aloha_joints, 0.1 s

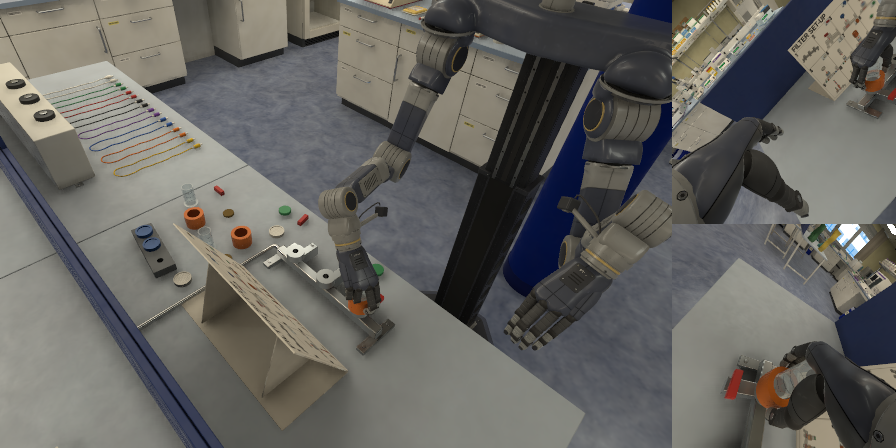R joints 1 30 -16 69 39 -78 -60, 521 -28 108, 0 -1 -100, 29 96 -1, 63, tips 15 8 124, 23 86 126, 7 85 125, -10 40 66, -21 39 59. L joints 42 29 -17 115 33 -108 -21, 443 299 292, 0 0 -100, -96 28 0, 96, tips 15 12 123, 21 -106 124, 4 -106 125, -13 -107 122, -28 -104 102. Torso joints 765. Base. Camera 1007 328 895, -54 -50 -68, -71 70 4
[0.739, 0.500, -0.302, 2.004, 0.580, -1.887, -0.359, 1.00, 0.015, 0.012, 0.123, 0.021, -0.106, 0.124, 0.004, -0.106, 0.125, -0.013, -0.107, 0.122, -0.028, -0.104, 0.102, 0.009, 0.528, -0.281, 1.198, 0.684, -1.366, -1.043, 0.65, 0.015, 0.008, 0.124, 0.023, 0.086, 0.126, 0.007, 0.085, 0.125, -0.010, 0.040, 0.066, -0.021, 0.039, 0.059, 0.765, 0.000, 0.000, 0.000]

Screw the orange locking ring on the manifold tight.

[0.740, 0.500, -0.301, 2.004, 0.580, -1.888, -0.359, 1.00, 0.015, 0.012, 0.123, 0.021, -0.106, 0.124, 0.004, -0.106, 0.125, -0.013, -0.107, 0.122, -0.028, -0.104, 0.102, 0.005, 0.709, -0.326, 0.933, 0.846, -1.539, -1.452, 0.65, 0.015, 0.007, 0.124, 0.023, 0.086, 0.126, 0.007, 0.084, 0.125, -0.010, 0.040, 0.066, -0.021, 0.040, 0.059, 0.765, 0.000, 0.000, 0.000]
